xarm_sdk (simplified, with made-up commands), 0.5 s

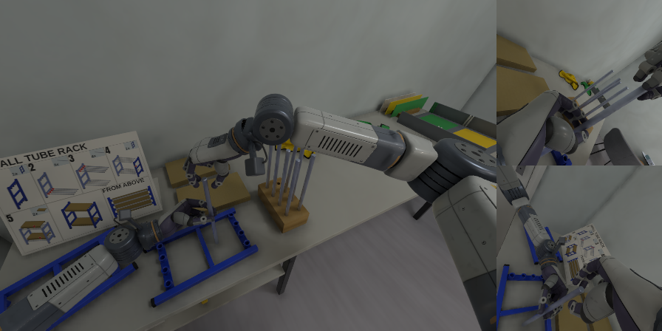R 463 99 290, 7 21 -98, 9 97 22, 26, tips 15 26 124, 24 67 126, 6 68 125, -10 41 66, -22 39 59. L 466 103 158, -11 -99 -3, -99 11 2, 5, tips 15 -35 124, 24 -55 125, 6 -56 125, -10 -43 56, -22 -42 51. Base. Camera 134 0 631, 75 0 -66, 0 -100 0
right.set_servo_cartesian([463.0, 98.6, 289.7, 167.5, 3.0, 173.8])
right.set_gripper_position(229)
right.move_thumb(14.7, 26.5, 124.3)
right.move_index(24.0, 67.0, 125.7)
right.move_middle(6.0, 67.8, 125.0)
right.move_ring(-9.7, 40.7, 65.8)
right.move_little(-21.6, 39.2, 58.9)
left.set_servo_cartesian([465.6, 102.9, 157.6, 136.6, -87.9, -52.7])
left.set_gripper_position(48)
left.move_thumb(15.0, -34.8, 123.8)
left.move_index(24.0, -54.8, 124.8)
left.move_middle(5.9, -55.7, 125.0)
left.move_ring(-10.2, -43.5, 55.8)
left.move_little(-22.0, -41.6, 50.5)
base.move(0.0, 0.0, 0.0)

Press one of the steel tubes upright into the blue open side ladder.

right.set_servo_cartesian([463.0, 98.6, 227.5, 167.5, 3.0, 173.8])
right.set_gripper_position(232)
right.move_thumb(14.8, 26.6, 124.4)
right.move_middle(5.3, 67.9, 125.0)
right.move_ring(-9.8, 40.7, 65.0)
right.move_little(-21.4, 39.3, 58.4)
left.set_servo_cartesian([465.5, 103.1, 157.9, 136.7, -87.9, -52.9])
left.set_gripper_position(0)
left.move_thumb(17.4, -49.8, 118.8)
left.move_index(22.0, -46.3, 121.3)
left.move_middle(5.2, -47.9, 121.0)
left.move_ring(-10.5, -42.9, 56.0)
left.move_little(-21.6, -41.7, 50.5)
base.move(-0.1, 0.0, 0.0)
